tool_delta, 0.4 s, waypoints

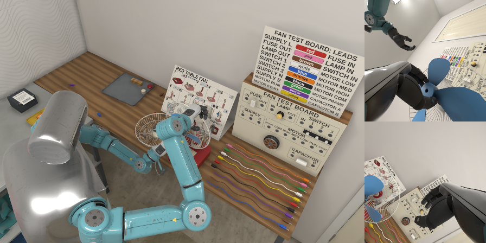R 87 811 800, 43 85 30, 38 -47 79, 34, tips 15 23 125, 21 71 125, 4 71 126. L 12 1015 918, 63 0 78, -33 91 27, 36, tips 15 -17 124, 21 -68 125, 4 -68 125. Base. Camera 1281, 2 71 70, 100 -2 0

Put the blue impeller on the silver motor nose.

R500500500500500500501t500500500 L499497516502500500485t501485497i500507498m500506498 B500500500
